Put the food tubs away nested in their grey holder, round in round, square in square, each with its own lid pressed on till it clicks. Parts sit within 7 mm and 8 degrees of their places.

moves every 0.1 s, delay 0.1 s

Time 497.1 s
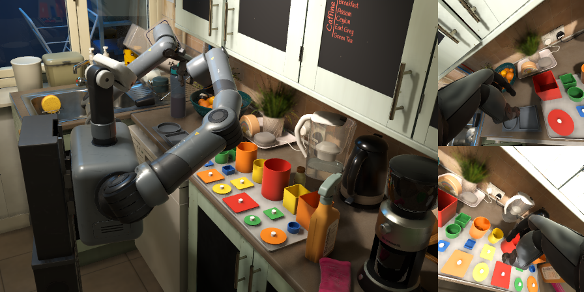C527 R514661618501600501595499532015t517525623i525568625m506544575r487540567e509627522 L475653690501600500438500421014t517475623i525433625m506456575r487460567e394666656

R500500500 B501500505
B503500518
R500500500500499500500 L499500500 B507500536
R499500502 L498500502 B510500552
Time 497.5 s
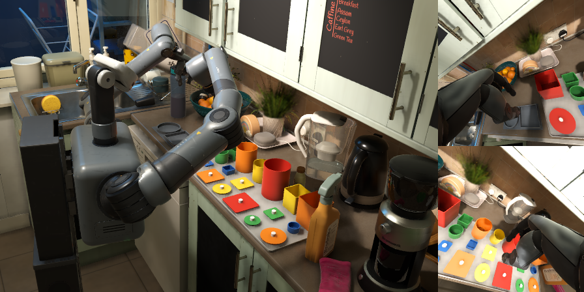C527 R511661622500600502593499537015t517525623i525568625m506544575r487540567e510627527 L468653693500600500442500418014t517475623i525433625m506456575r487460567e389666655

R498500503 B512501562
L498501502 B513501567
B513501565
B511501559
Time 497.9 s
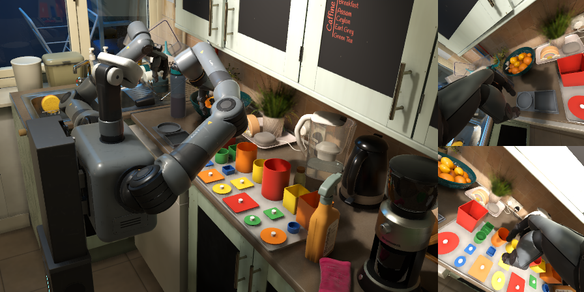C527 R496661642500600501584499555015t517525623i525568625m506544575r487540567e514627547 L439654702501600500459500409014t517475623i525433625m506456575r487460567e370667649

B509501549
L501499498 B507500535
R501500499 L502499499 B504500517
R502500499
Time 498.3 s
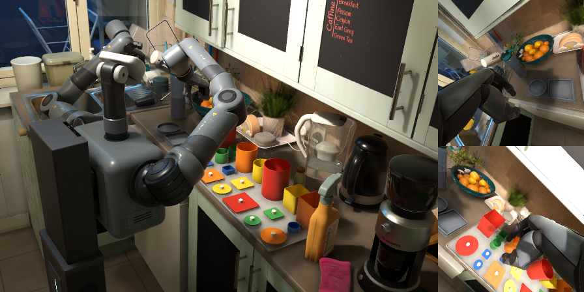C527 R485661651500600501577499564015t517525623i525568625m506544575r487540567e514627559 L423654705501600500470500405014t517475623i525433625m506456575r487460567e360666644

R503500498 L503499499
hold
hold
hold
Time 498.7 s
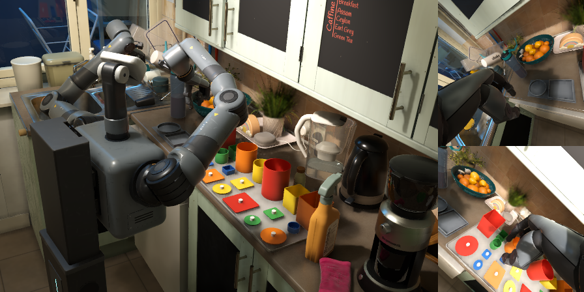C527 R487661650500600502577499564015t517525623i525568625m506544575r487540567e515627558 L424653704501600500469500405014t517475623i525433625m506456575r487460567e361666644

R500502501i500498500
R500512500
R500523499t500509498i499490497m500500498r500500498
R501532499t500502500i500497500m500500499r500500499
